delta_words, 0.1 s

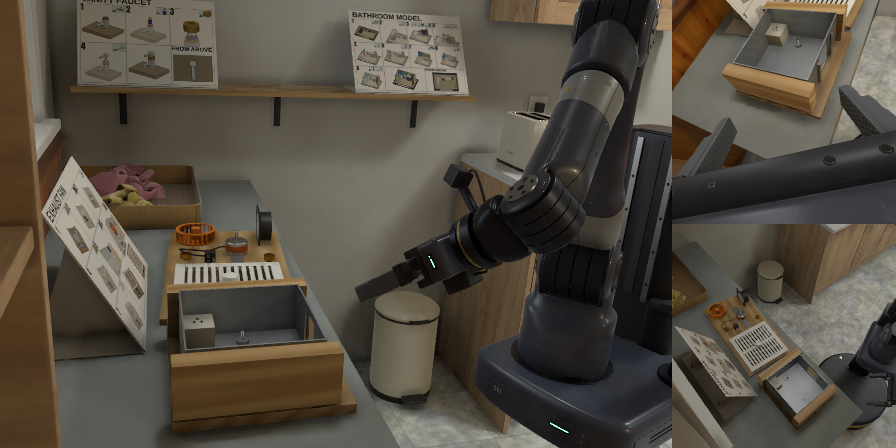R 94 323 781, -61 59 52, 65 0 76, 110. Base. Camera 593, 2 31 95, 100 -6 0

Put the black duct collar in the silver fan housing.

R up 1 away 1 tipaway 0 B482448499
